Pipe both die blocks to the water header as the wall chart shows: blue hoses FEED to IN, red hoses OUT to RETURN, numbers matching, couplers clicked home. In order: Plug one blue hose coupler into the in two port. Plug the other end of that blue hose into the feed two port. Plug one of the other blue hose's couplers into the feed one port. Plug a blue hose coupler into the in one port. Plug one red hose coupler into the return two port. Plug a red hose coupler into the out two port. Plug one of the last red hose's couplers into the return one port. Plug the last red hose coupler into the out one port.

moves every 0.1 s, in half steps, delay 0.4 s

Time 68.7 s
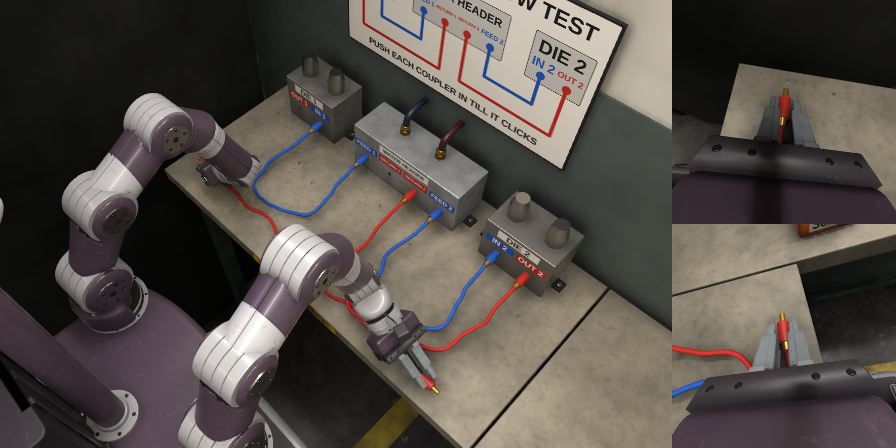C556 R532774347552562441425500434016e481677357 L412775485447562559574500567017e420679425

R459436478500482500500 L490430483501510497500
R463440492499470498500 L496436493500516500500
R487452533499464498500 L512450521501526502500
R512464574498462501500 L531462547501534502500
R523478596498464501500 L541476557500536500500
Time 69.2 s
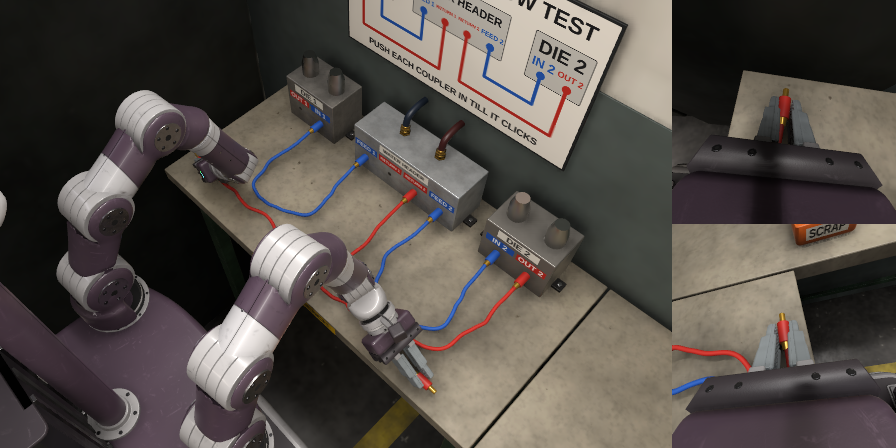C556 R529769345553562443427500432016e477672353 L411769483449562559576500566017e417674422

R520486600500464500500 L546486554500536500500
R514490601502460499500 L547490551500538500500
R510494602502460499500 L547494547501540497500
R508496603502462499500 L549496543501540497500
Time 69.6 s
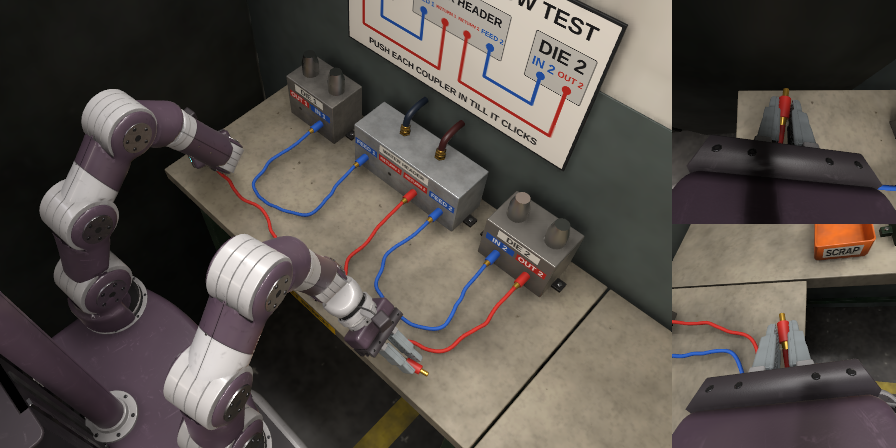C556 R526758352566562458446500416016e467664346 L414757487460562568586500550016e410667416

R506498606502462499500 L549498538497538499500
R501498607502460499500 L551498535496538498500
R497498607503460501500e496506509 L552498532496538498500e496502521
R491496606503460501500e497514523 L549496524497538499500
